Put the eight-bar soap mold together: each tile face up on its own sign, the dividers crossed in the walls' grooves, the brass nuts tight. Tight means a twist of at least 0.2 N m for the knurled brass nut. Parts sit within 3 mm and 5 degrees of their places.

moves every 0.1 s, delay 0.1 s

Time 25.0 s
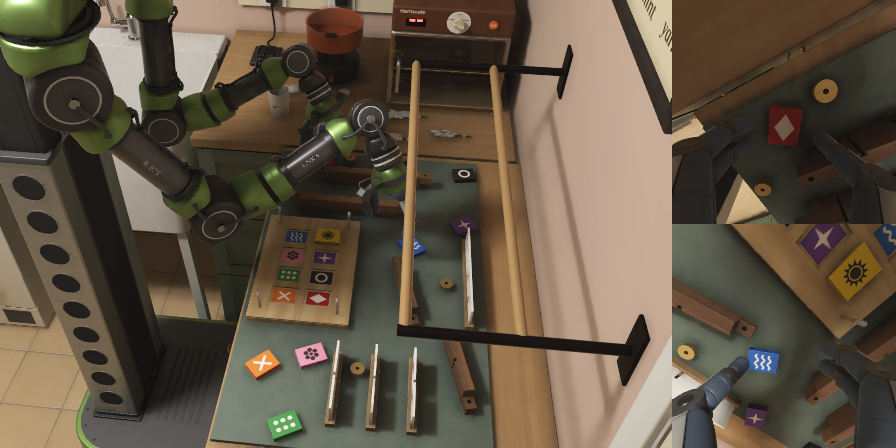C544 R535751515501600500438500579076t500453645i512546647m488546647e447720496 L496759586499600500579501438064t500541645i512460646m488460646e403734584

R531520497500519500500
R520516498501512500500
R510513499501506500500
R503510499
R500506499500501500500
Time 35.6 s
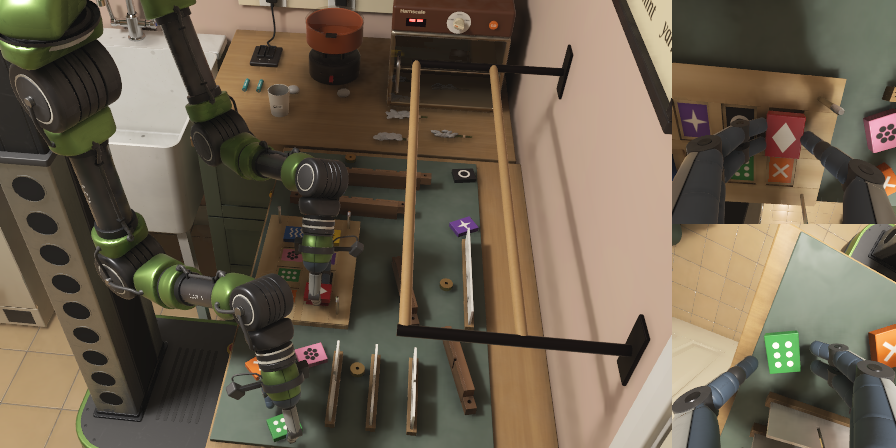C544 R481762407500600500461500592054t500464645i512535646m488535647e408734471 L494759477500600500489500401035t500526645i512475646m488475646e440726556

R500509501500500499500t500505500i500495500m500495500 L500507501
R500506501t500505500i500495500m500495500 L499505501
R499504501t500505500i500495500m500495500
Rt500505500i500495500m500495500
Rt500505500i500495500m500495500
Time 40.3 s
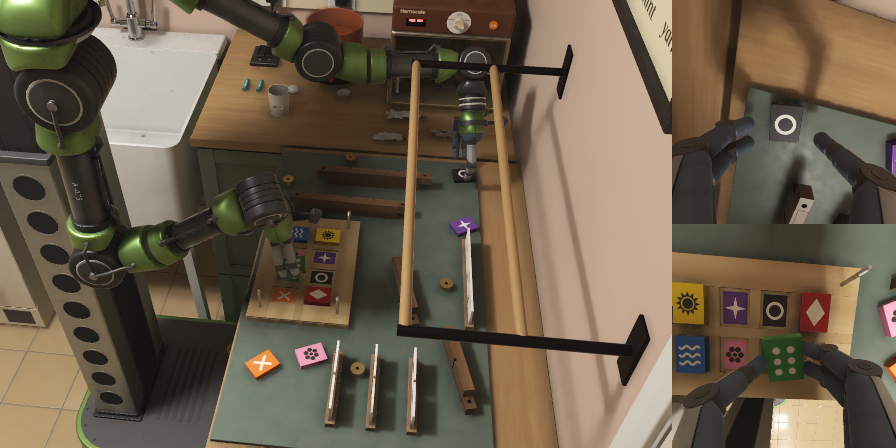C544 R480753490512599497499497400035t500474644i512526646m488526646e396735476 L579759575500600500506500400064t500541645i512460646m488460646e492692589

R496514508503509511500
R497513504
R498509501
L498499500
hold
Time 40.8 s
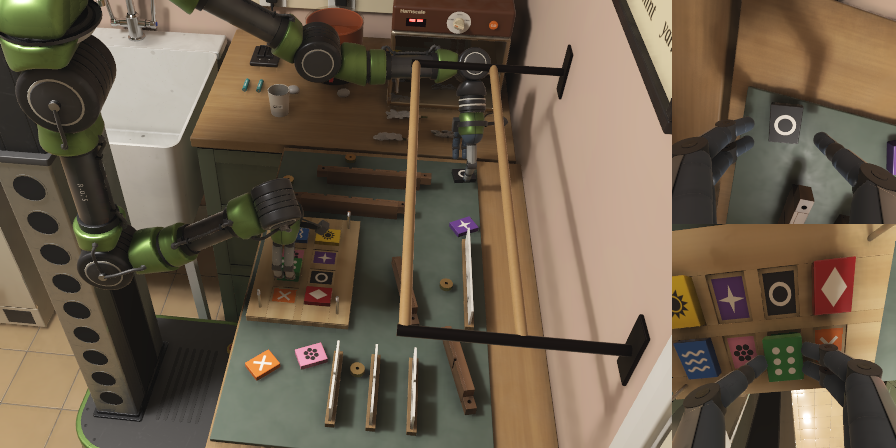C544 R478757493500600500489500401035t500474645i512526646m488526646e397735476 L579759575500600501506501400064t500541645i512460646m488460646e492693589

R499500500
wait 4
R499500499 L498498499
hold
hold
L498499499
hold
hold
R499503499 L497503499t500495500i500505500m500505500
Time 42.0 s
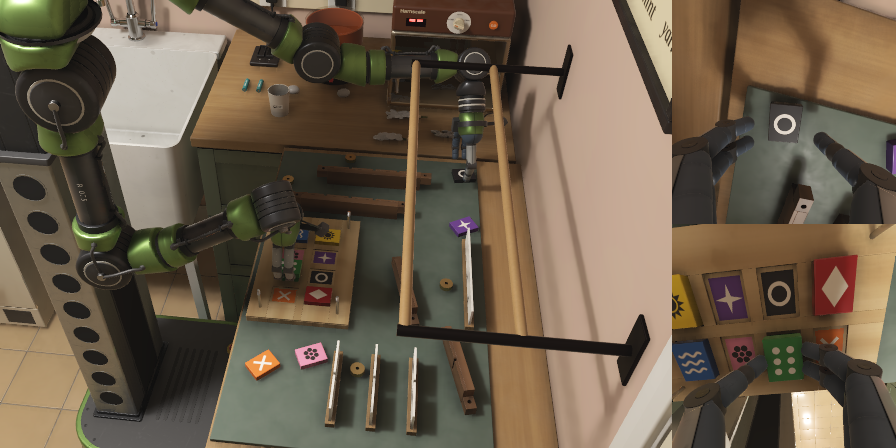C544 R478758492500600500489500401035t500474645i512526646m488526646e396735476 L579759574500600501506501400064t500541645i512460646m488460646e491693589

R499506498 L496506499
R499509498 L495510499t500495500i500505500m500505500
R499509499 L495510499t500495500i500505500m500505500
L496510499t500495500i500505500m500505500
L497508499t500495500i500505500m500505500
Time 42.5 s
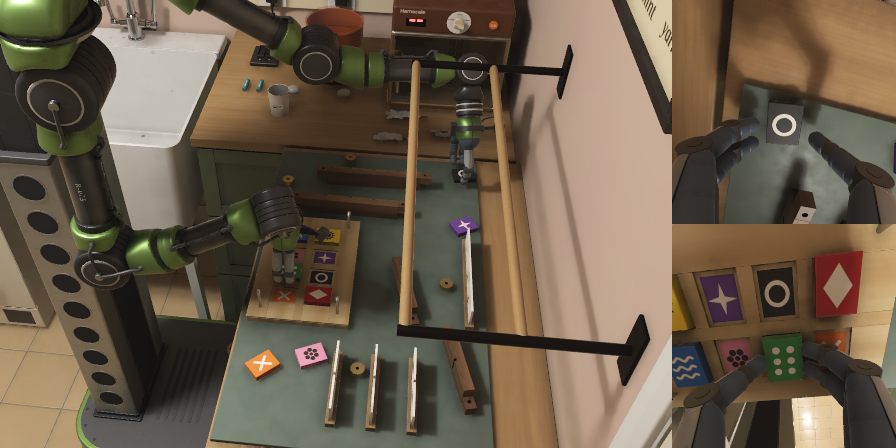C544 R478761492500600500489500401035t500474645i512526646m488526646e395735476 L577762574500600501506501400050t500534645i512467647m488467647e491694588

L498506499t500495500i500505500m500505500
L499504499t500495500i500505500m500505500
Lt500495500i500505500m500505500
Lt500495500i500505500m500505500
L499499500t500500501i500501500m500501500
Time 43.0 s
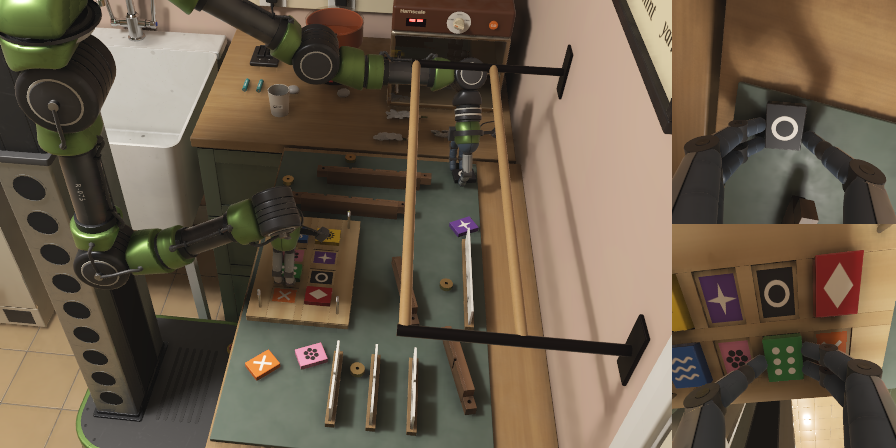C544 R478761492500600500489500401035t500474645i512526646m488526646e395735476 L577764574500600501506501400038t500528646i512473647m488473647e491694588

Lt500495499i500504499m500504499
Lt500489497i500508498m500508498
Lt500484495i500512497m500512497
Rt500507499i500494499m500494499 L498496499
R499500500501500500500t500501500i500499500m500499500 L497490498t500485495i500513497m500513497
R499499500t500499500i500502500m500502500 L492482494499500499500
R499498499t500497500i500503500m500503500 L484474487498500499500
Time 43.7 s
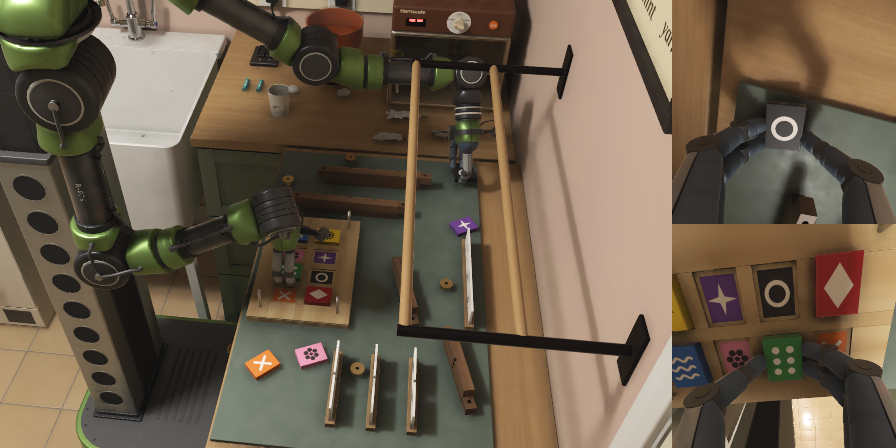C544 R479761492500600500489500401037t500472645i512527646m488527646e395735476 L577762573500600500506500400034t500525645i512474647m488474647e490696588

R499494499500500500500t500497500i500504500m500504500 L473471478497501498500
R498488498t500492500i500508500m500508500 L462470469496501497500
R499482495500503500500t500485500i500515500m500515500 L454474463495501497500
R501478489500507500500t500484500i500516500m500515500 L448479459494501497500
R505477480500514500500m500511500 L446486456494502497500
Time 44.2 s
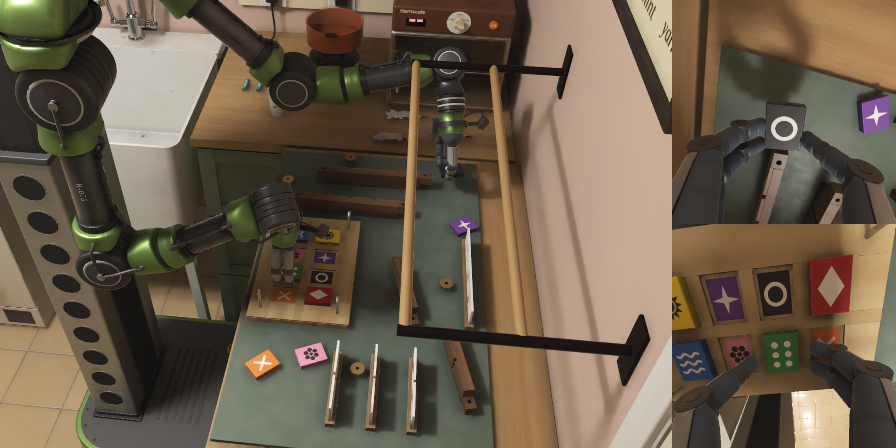C544 R479756491500600501486500401066t500458646i512541647m488541647e397735476 L563751561504600495505494400034t500525645i512474647m488474647e474712584

R508479468500522500500 L445492455494502496500
R511484457500529500500 L445497454495502497500
R512490448499535500500 L446499454495502497500
R513494443499538500500 L447499452497502498500
R514497441499540500500 L449498451499503499500
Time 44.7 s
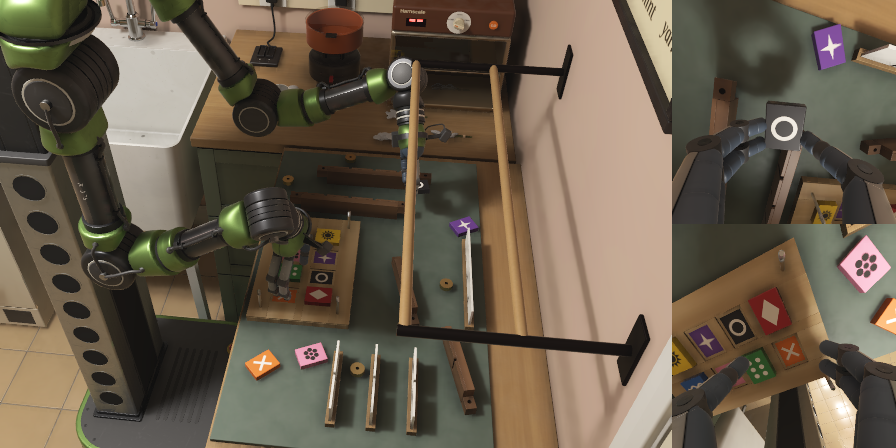C544 R483750473500600501448500414076t500453645i512546646m488546647e400735476 L541749542509599488502487401034t500525645i512474647m488474647e455725579

R515500441499540500500 L451497449501503500500
R515504441499540500500 L453496448502504501500
R514508446499537500500 L454496447503504502500
R512513454499532499500 L454496446504504503500
R509516465499524499500 L453498447504504503500
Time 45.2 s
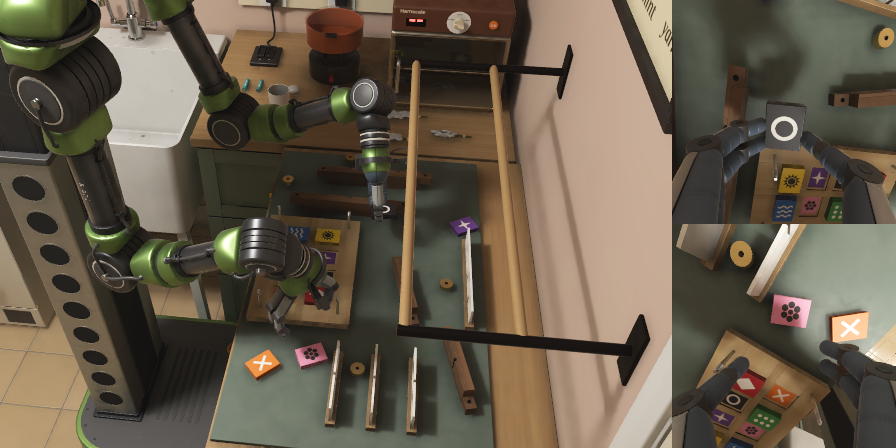C544 R489752450499600501412500453076t500453645i512546646m488546647e404735475 L522748520507599491497491400034t500525645i512474647m488474647e444728573

R505517477499516499500 L452499448504504503500
R502515487499509500500 L451502449504504503500
R500513494499505500500 L450505450505504504500
R500509499 L453509454504503504500
L459514460504503503500
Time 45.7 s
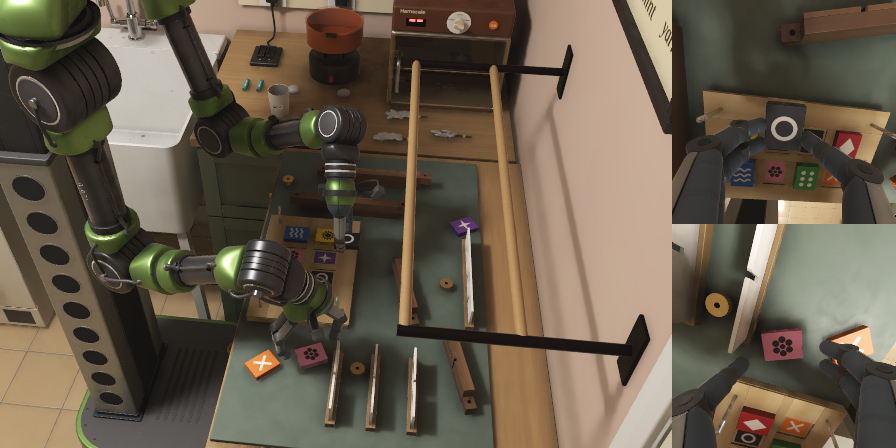C544 R491758444500600501406500467076t500453645i512546646m488546647e403735475 L502750499502600498492498400034t500525645i512474647m488474647e439729566

L468517469
L477517479502502501500
L486515488
R499499501 L493512495
L497508499
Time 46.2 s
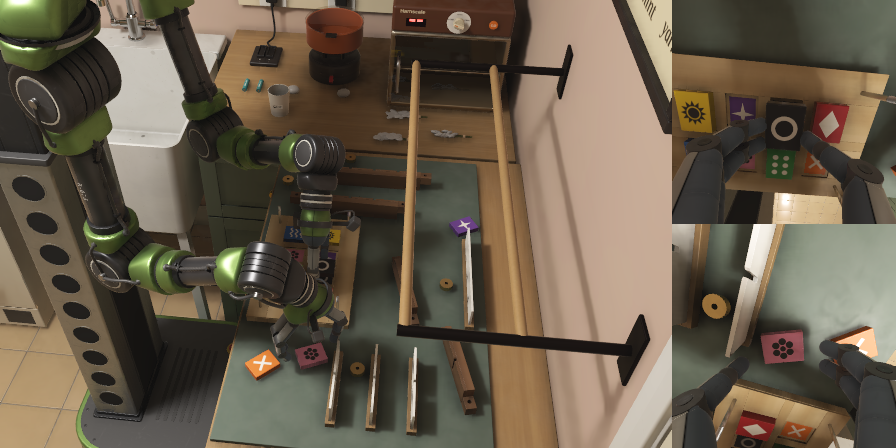C544 R491759444500600500405500467076t500453645i512546646m488546647e403735475 L493756490501600501489501401034t500525645i512474647m488474647e436729564

hold
hold
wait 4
R500499502 L500500502
hold
hold
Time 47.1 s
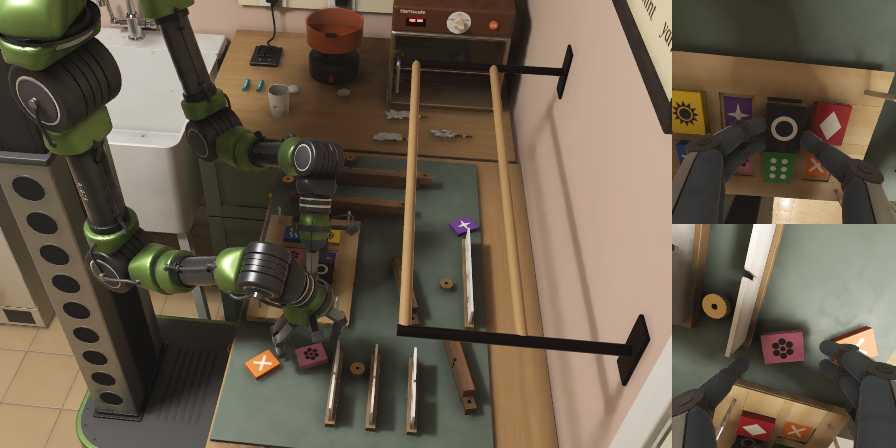C544 R491759444500600500405500467076t500453645i512546646m488546647e403735475 L493758490501600501489501401034t500525645i512474647m488474647e435729564

R499499501
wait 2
R499503501t500505500i500495500m500495500 L500503502500500501500
R499507501 L500506502
R499510501t500505500i500495500m500495500 L500509502
R499511502t500505500i500495500m500495500 L499510501
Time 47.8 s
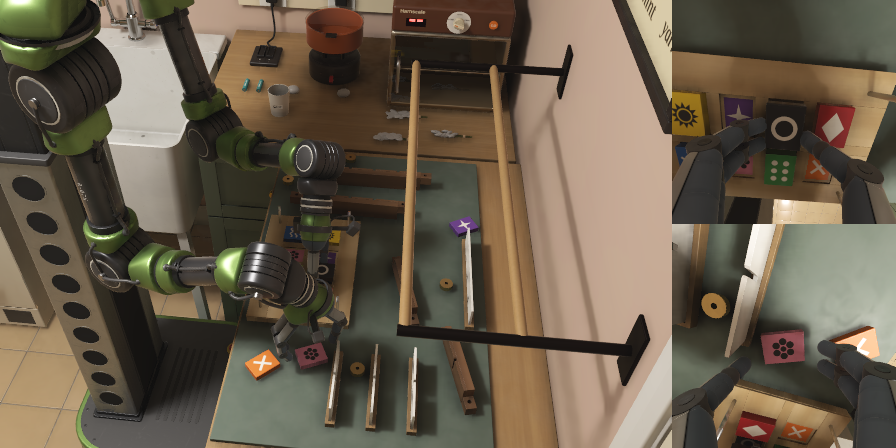C544 R491760444500600500405500467069t500457645i512543646m488542647e403735475 L493759491500600501489501401034t500525645i512474647m488474647e436730565

R499510502t500505500i500495500m500495500
R499509501499500500500t500505500i500495500m500495500 L499504501
R499507501t500505500i500495500m500495500
R499505501t500505500i500495500m500495500
Rt500505500i500495500m500495500
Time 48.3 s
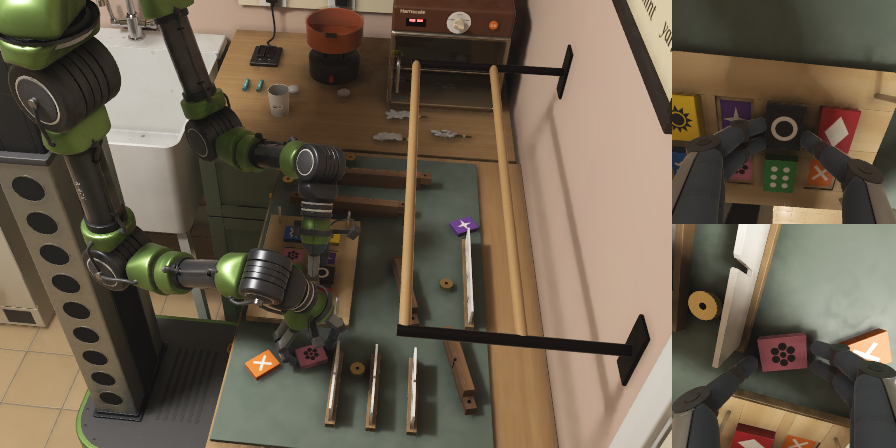C544 R491764444500600500405500467055t500464645i512536646m488535647e401735476 L493761491500600501489501401034t500525645i512474647m488474647e435730565

Rt500505500i500495500m500495500
Rt500500499i500495500m500499500 L499503501500500500500
Rt500504500i500498500m500497500
Rt500510498i500494499m500493499
Rt500516497i500490498m500489498
Rt500516496i500489498m500488498 L499501501
Rt500516496i500487497m500487497 L498499501
L498496501
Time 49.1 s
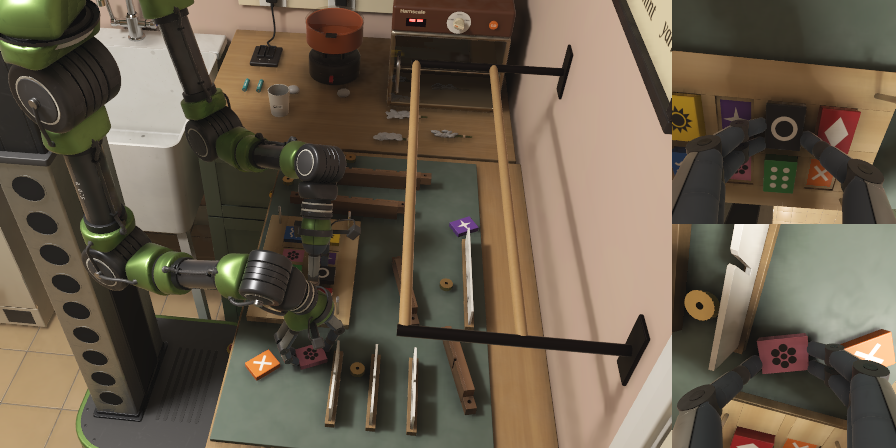C544 R491764444500600500406500467047t500468645i512532647m488532647e401735476 L493761490500600501489501401034t500525645i512474647m488474647e435730565

Rm500486497 L498493501
L499492501
hold
hold
hold
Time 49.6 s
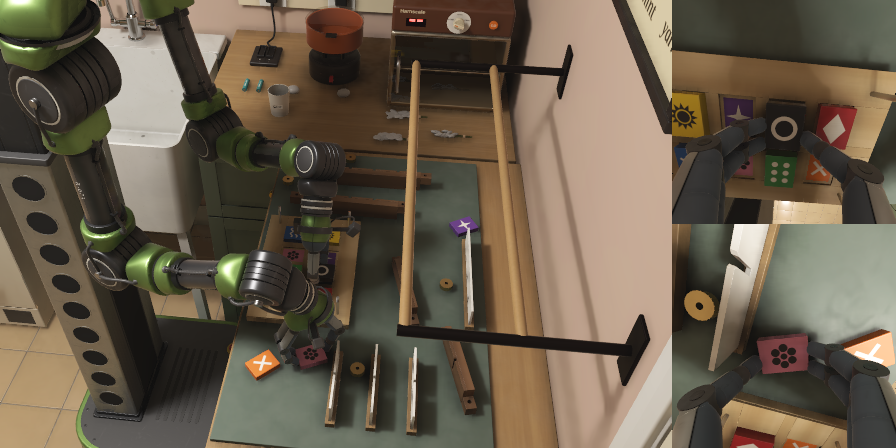C544 R491764444500600500406500467047t500468645i512532646m488532647e401735476 L493759491500600501489501401034t500525645i512474647m488474647e436729564

hold
L500499501497500503500t500487496i500514496m500513496
L500500502494500506500
L500503502494500506500
L500505502
L500505501499500501500
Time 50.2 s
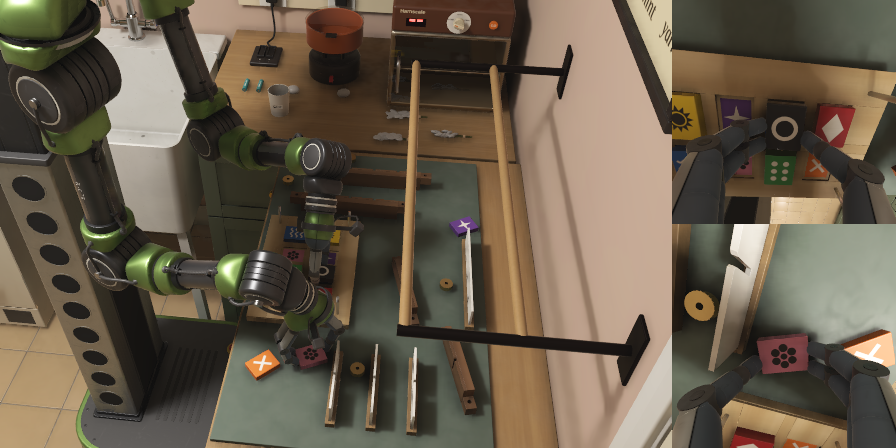C544 R491764444500600500406500467047t500468645i512532646m488532647e401735476 L493760491494600495489495401034t500526645i512474646m488474646e436730565

L500503501501500499500
L499502501504500496500
L498503500506500494500
L498503500505500495500
L498503500
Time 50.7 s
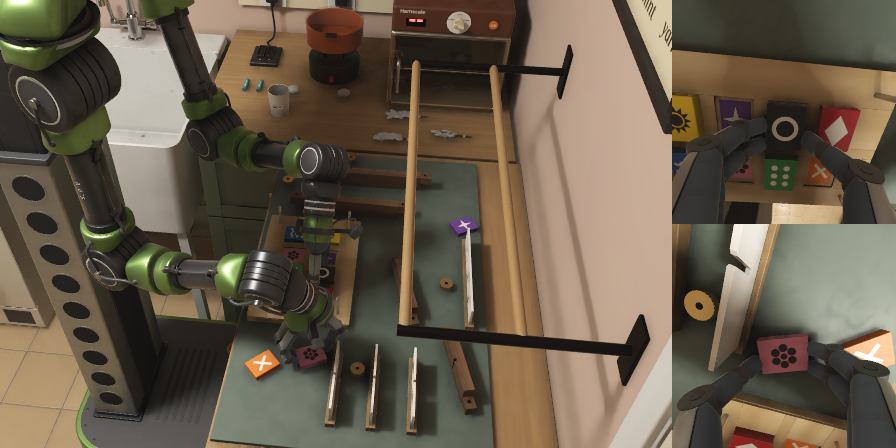C544 R491764444500600500406500467047t500468645i512532646m488532647e401735476 L493761491499600500489500401034t500526645i512475646m488475646e436730565

hold
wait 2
L499500501
L499497501
L499494501
L499492501
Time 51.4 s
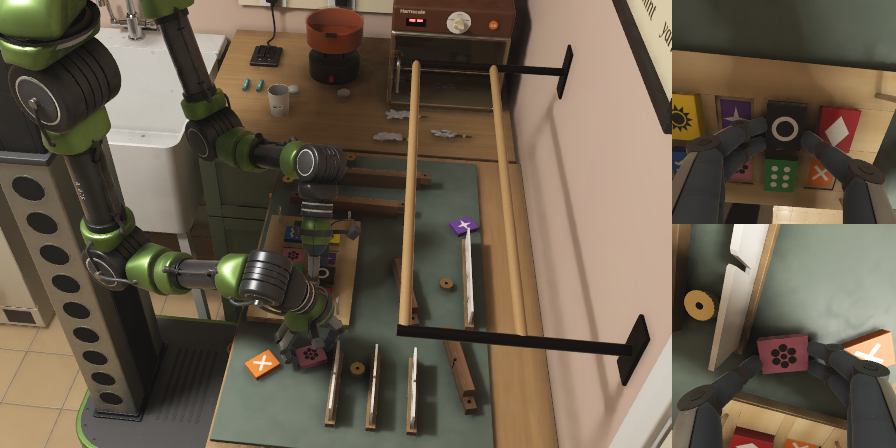C544 R491764444500600500406500467047t500468645i512532646m488532647e401735476 L493761490500600501489501401034t500526645i512475646m488475646e436730564

hold
hold
L499498501
hold
hold
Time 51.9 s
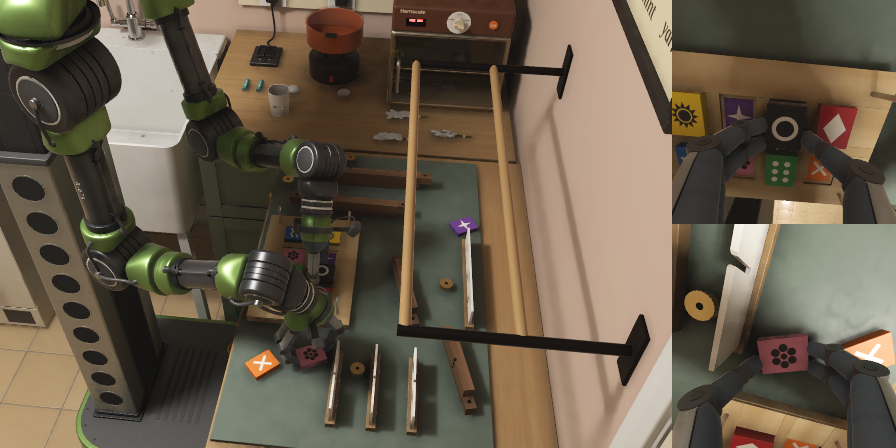C544 R491764444500600500406500467047t500468645i512532646m488532647e401735476 L493759491500600501489501401034t500526645i512475646m488475646e436729564

L499500500505500496500
L498501499509500493500
L498503499508500493500
L498505500505500496500
L498505501501500499500
L498503501499500501500
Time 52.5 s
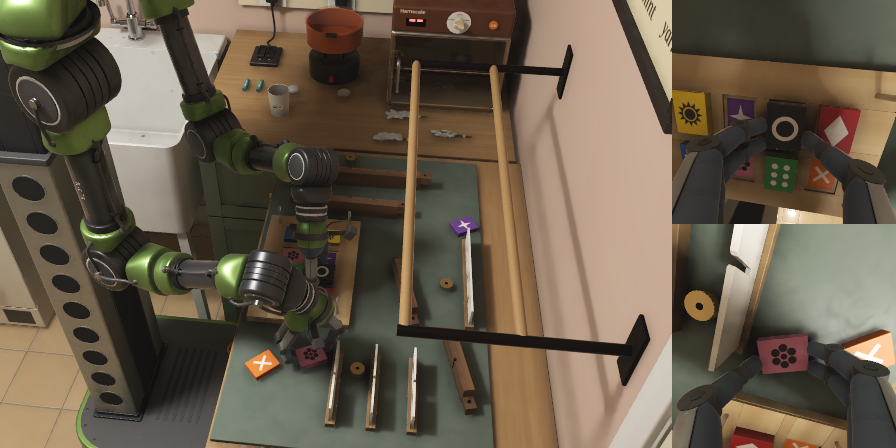C544 R491764444500600500406500467047t500468645i512532646m488532647e401735476 L493760490506599510490510401034t500526645i512474646m488475646e435729562

L499503501496500504500
L500504502494500506500
L500504502495500505500
L500504502
hold
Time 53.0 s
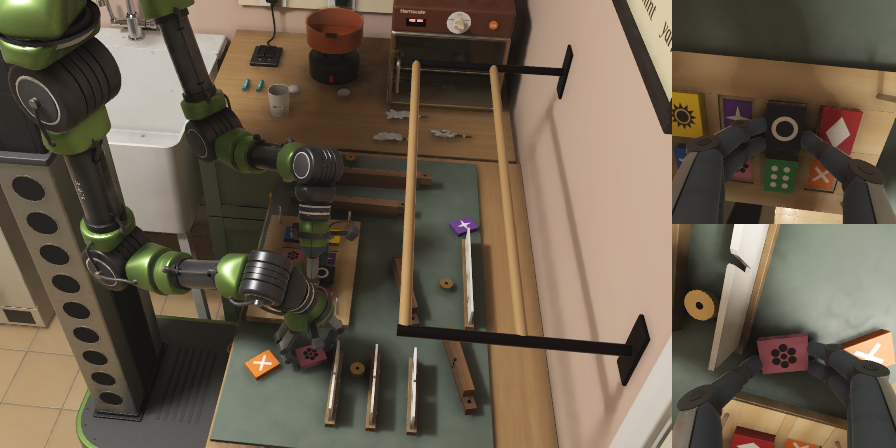C544 R491764445500600499406500467047t500468645i512532646m488532647e401735476 L493761490501600504489504401034t500526645i512474646m488474646e436729564

hold
hold
L499500502
L499497502
L499495501
L499493501
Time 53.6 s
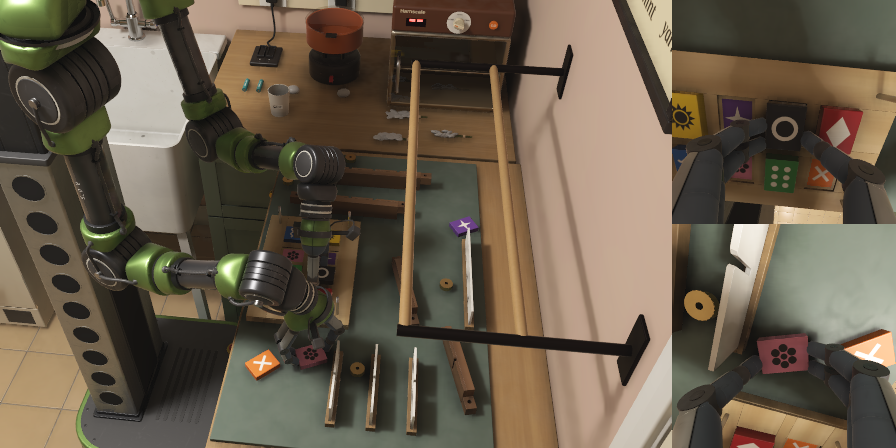C544 R491764444500600500405499467047t500468645i512532646m488532647e401735476 L493760490500600504489504401034t500526645i512474646m488474646e436729564

L499493501
hold
hold
hold
hold
L500500500504500503500
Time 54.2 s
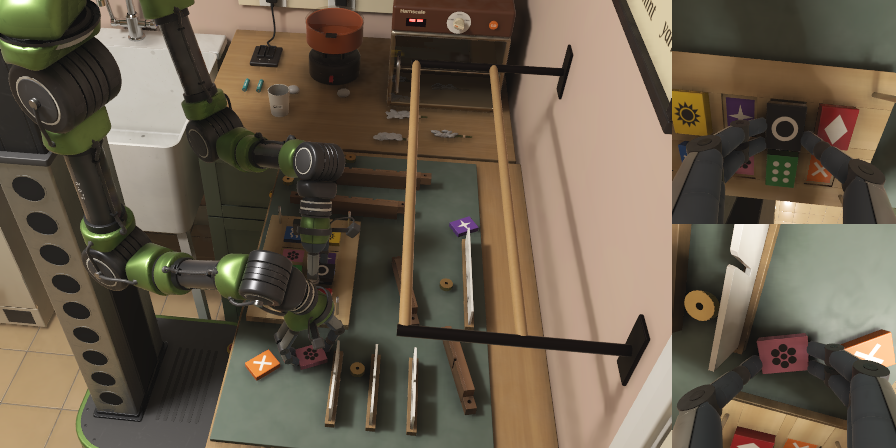C544 R491764444500600500406500467047t500468645i512532646m488532647e401735476 L493759490501600504489504401034t500526645i512474646m488474646e436729563

L500501499507500505500
L500503499507500505500
L500504500
L499504500500500500500
L499503500498500499500
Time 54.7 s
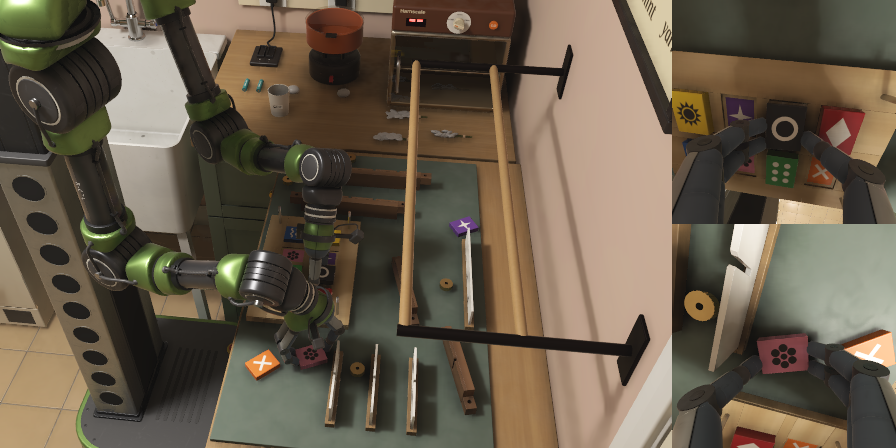C544 R491764444500600500405500467047t500468645i512532646m488532647e401735476 L493760490496599510489510401034t500526645i512474646m488474646e439727560

L499503501495500497500
L498504503493500496500
L498504503494500496500
hold
hold
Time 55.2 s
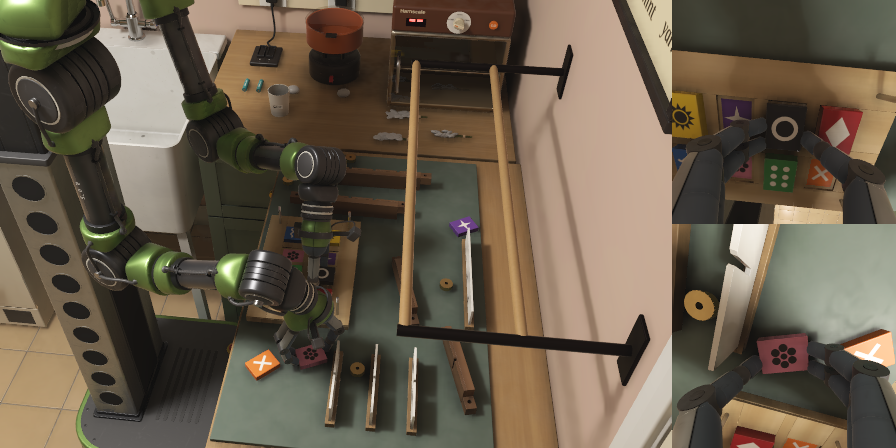C544 R491764444500600500406500467047t500468645i512532646m488532647e401735476 L493761490500600503489503401034t500526645i512474646m488474646e436729564

hold
hold
L499502502499500500500
L499502502497500500500
L499502502496500500500
L499502502496500501500
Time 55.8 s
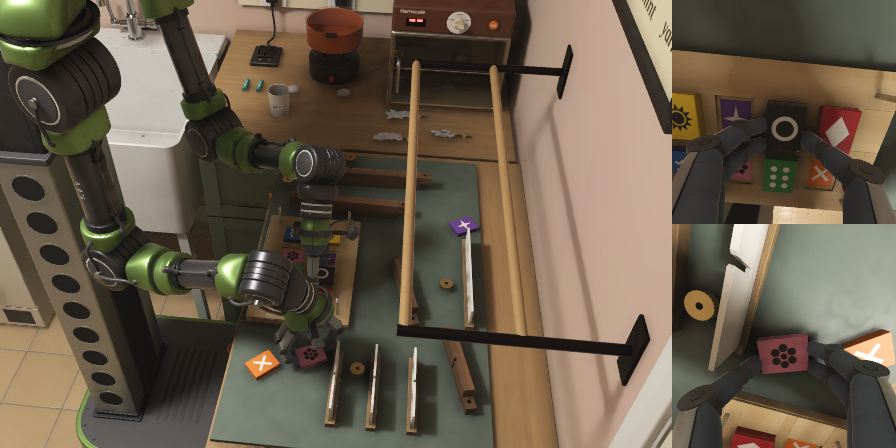C544 R491764444500600500405500467047t500468645i512532646m488532647e401735476 L493761490500600500489500401034t500526645i512474646m488474646e435730565

hold
hold
hold
hold
L499501501t500493499i500506499m500506499
L499500502499500500500t500499500i500500501m500500501
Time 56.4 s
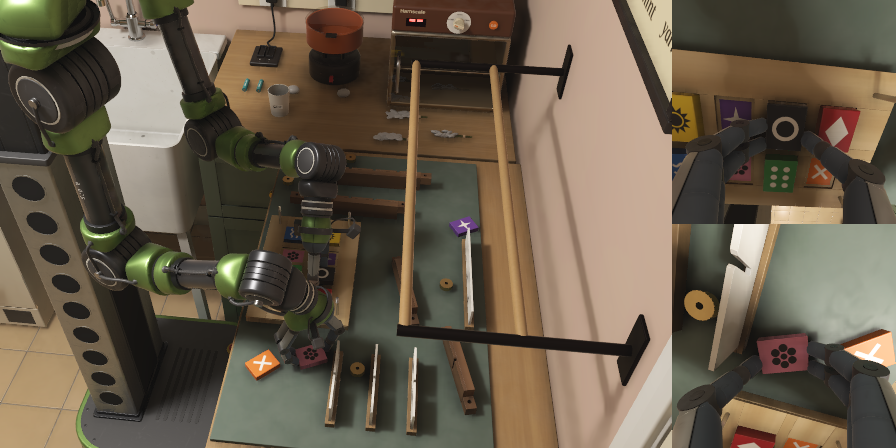C544 R491764444500600500406500467047t500468645i512532646m488532647e401735476 L493761490500600498489498401034t500527645i512475646m488475646e435730566

L499498502t500501500i500498500m500498500
L499497502t500502500i500497500m500497500
L499497502500500500500t500502500i500497500m500497500
hold
Lt500502500i500498500m500498500
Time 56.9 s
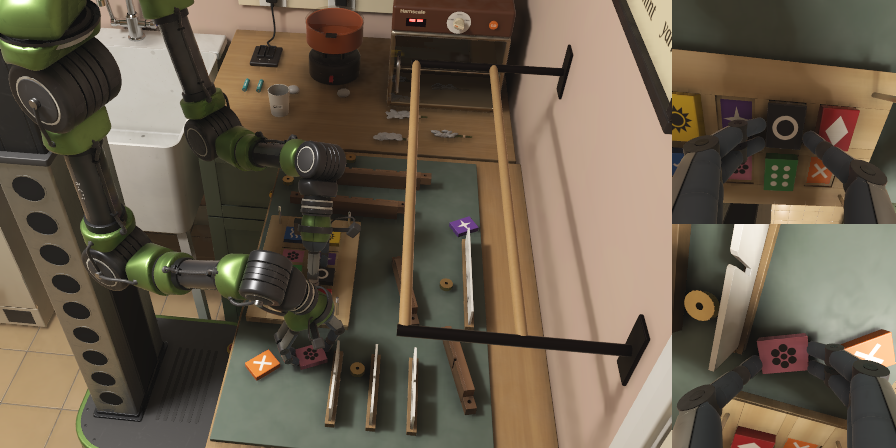C544 R491764444500600499405500467047t500468645i512532646m488532647e401735476 L493760491500600497489497401041t500530645i512472646m488472646e435730566

Li500498500m500498500
hold
Lt500501500
R499496501500499500500 L500495501t500508500i500492500m500492500
R499490502500497499500 L501489501500501499500t500517500i500484500m500484500
R499484504500492497500 L504482501499505498500t500519499
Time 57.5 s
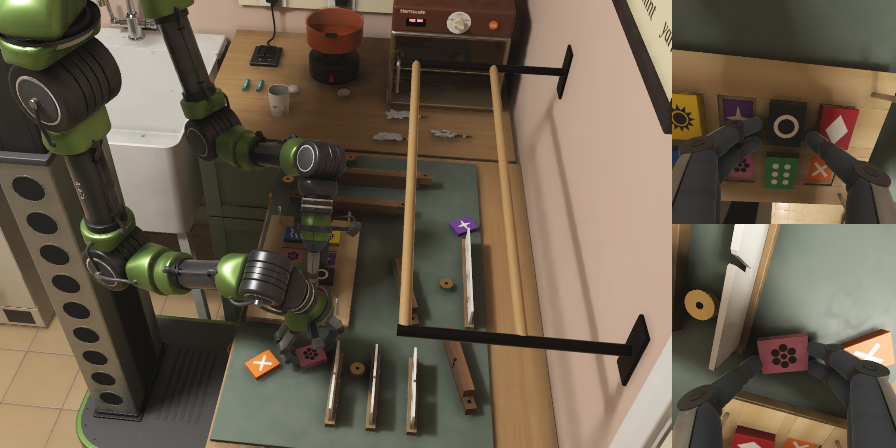C544 R491764445500600500406500466047t500468645i512532646m488532647e401735476 L493759491500600497489497401056t500537645i512463647m488463647e435730566

R498481507500486494500 L509477501499510495500t500517499
R497482511499479492500 L517476502499517491500t500505500m500496500
R496485514497471489500 L525478502499524487500t500499500
R495489517496466487500 L531483503500530484500t500496501
R495492519494463486500 L535487503501534481500
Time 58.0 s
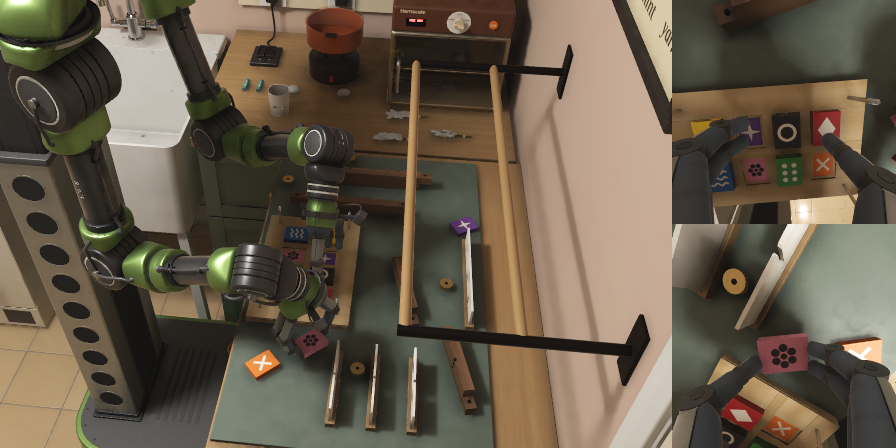C544 R490757449512599499421509439047t500468645i512532646m488532647e399735477 L501750491512599495464499407078t500549645i512454646m488454647e440728563

R494495520492461486500 L537490503503536479500
R494496521491461486500 L538492503505537478500
R494497521489461486500 L538493503507537478500
R494497521488461486500 L539494503509536478500
R495496521486462486500 L539494504511535477500
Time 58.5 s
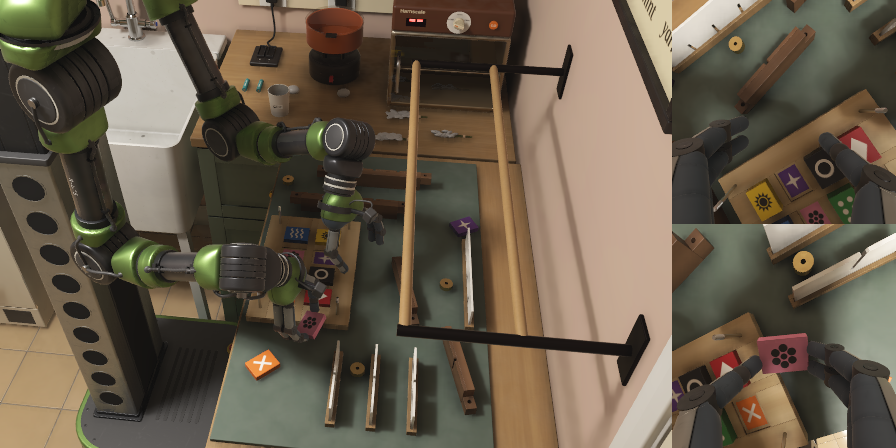C544 R489756457533595498467509406047t500468645i512532646m488532647e394734480 L518747492537592489426522437076t500547646i512454646m488454647e447724559

R495495521484462486500 L538494504512534477500
R495495520483463486500 L538494505514534477500
R495495520481464486500 L537495505516533477500
R495495520480465486500 L537495506518532477500
R496496521478466487500 L535495507521532478500
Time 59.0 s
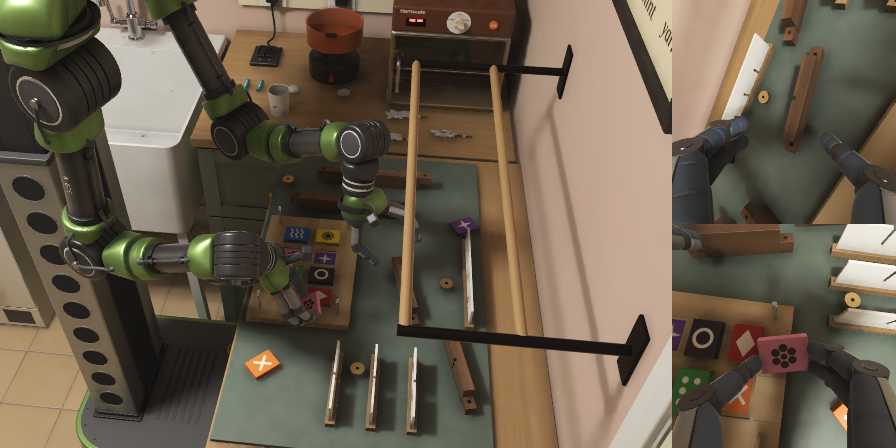C544 R488754464552585497519485403047t500468645i512532646m488532647e388734482 L535745493559579483419556483076t500547646i512454646m488454647e452721556

R496497521477466488500 L532497509523531481500
R497497520476466488500 L529500510526530484500
R498498519475467489500 L526506512528530488500
R499497518474467490500 L523510514530529492500
R500497517473468492500 L520511516531529495500
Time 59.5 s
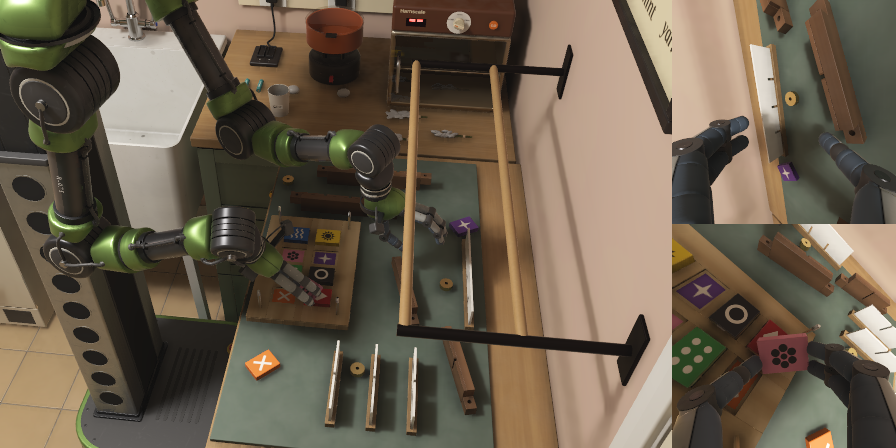C544 R487753472567574498554450432047t500468645i512532646m488532647e381732481 L548746498567572482438568539076t500547646i512454646m488454647e456717552

R500496516472468493500 L518512517531529498500
R501496516471468494500 L518511518531530501500
R501496515471468495500 L519510519531531504500
R501496515470469496500 L520508519530531506500
R501496513470469497500 L520507520528532507500
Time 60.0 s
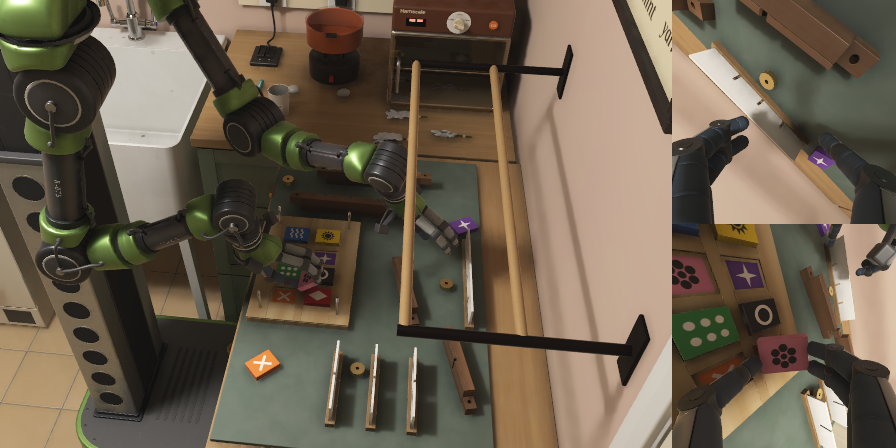C544 R488751478573568501568428487047t500468645i512532646m488532647e379732476 L556751505559580487465539585076t500547646i512454646m488454647e461713549

R501497511475475498500 L516504517522527507500
R501498507484484499500t500514497 L510502512514517505500
hold
R499499502
hold
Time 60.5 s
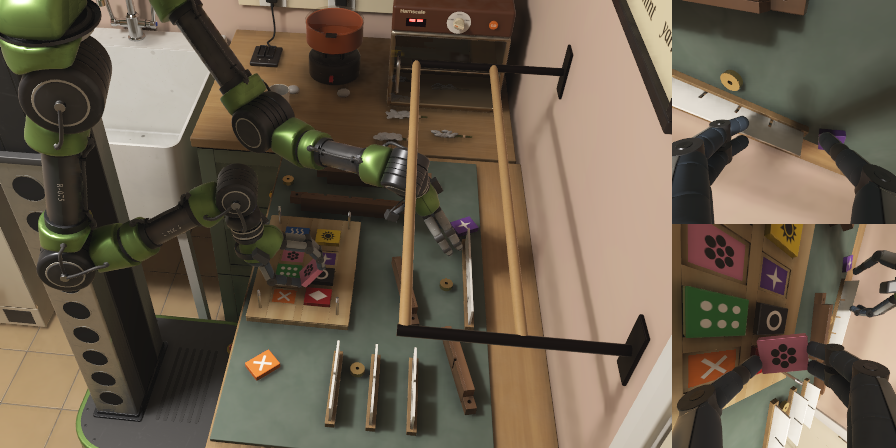C544 R489751481574568503566427519047t500468645i512532646m488532647e379732473 L560752509551586491485519597076t500547646i512454646m488454647e465710548

hold
R500499504491491500500 L506500506507511503500
R500498507481481500500 L513501513514522507500
R500499509473473502500 L517500519519531510500
R499499509471470503500 L517500522520535512500
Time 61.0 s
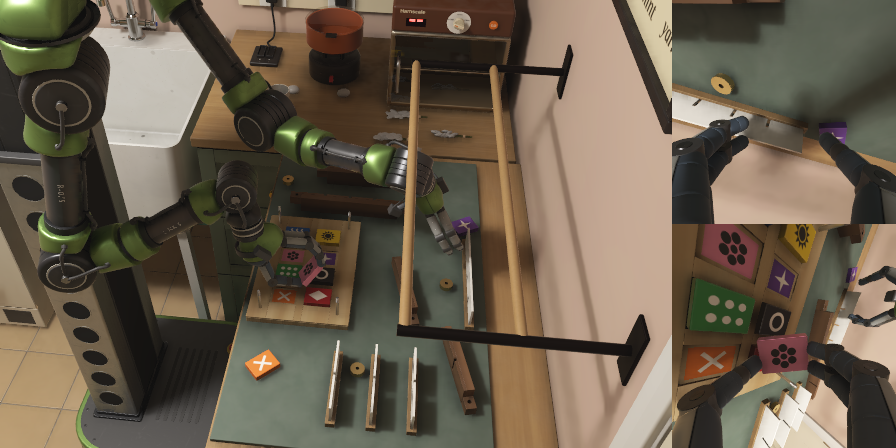C544 R489750482573568504561432541047t500468645i512532646m488532647e380732472 L563753512544590492503507600076t500547646i512454646m488454647e467708548

R498500509471469505500 L516499523519537512500
R497500510471469507500 L514498523517538513500
R496500511472469509500 L513497524515538513500
R495500513472469510500 L513497523513539513500
R495500514474468511500 L513498524511539513500
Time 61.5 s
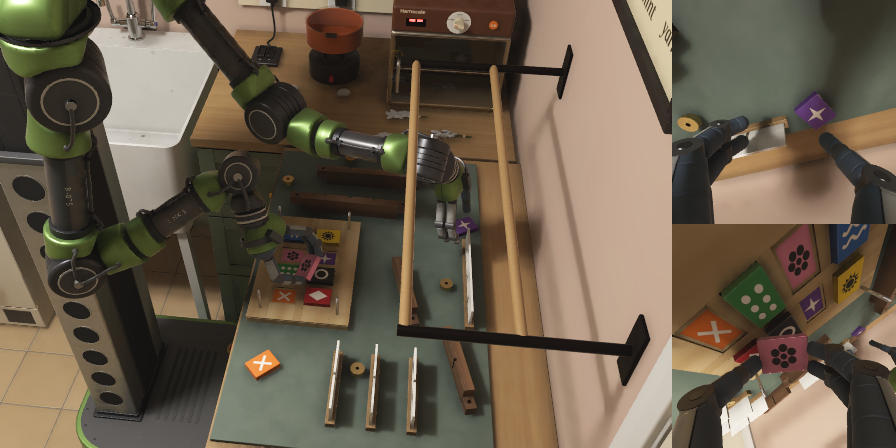C544 R488751486563577505537464586047t500468645i512532646m488532647e384733469 L569753521523597496555490583076t500547646i512454646m488454647e472706552

R495500515475467511500 L512499523509539514500
R495500515476466512500 L511502521507535513500
R495500515477465512500 L510505518505530512500
R495500515479465512500 L507510514503523509500
R495500515480464512500 L505513510501517507500
